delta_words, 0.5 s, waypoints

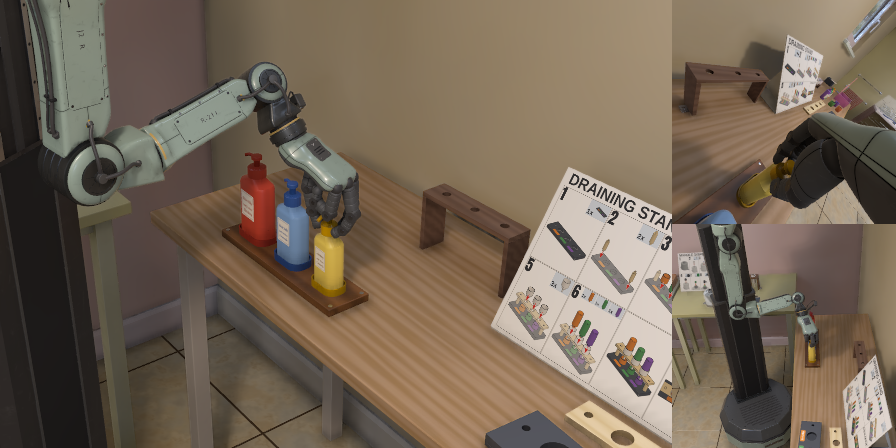R 3 834 1495, 0 100 0, 87 0 -49, 21, tips 19 34 149, 32 73 151, 7 75 150, -13 51 68. Base. Camera 983, 1 49 87, 100 -2 0

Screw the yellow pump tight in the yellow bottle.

R near 1 tipaway 0 open 23t501489500i498516499m500512500r500498507 B500500500
